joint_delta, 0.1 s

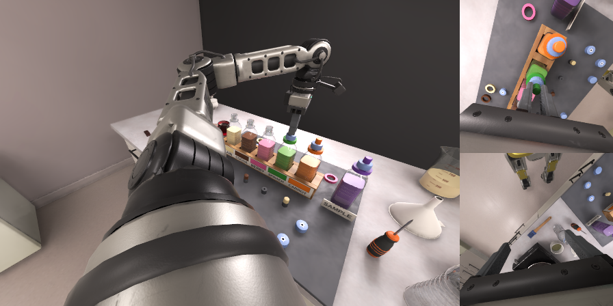R joints 137 26 -96 97 -47 100 -108, 340 -72 380, 0 0 -100, 0 100 0, 110. L joints -43 101 53 93 -81 99 -33, 389 468 215, 0 0 -100, -72 -70 0, 15. Torso joints 475. Base. Head 74 37. Camera 64 83 463, 22 77 -60, 96 -28 0

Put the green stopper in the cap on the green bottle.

R499498500497500501499500 L493497493502498488500485 B500500500 E499500
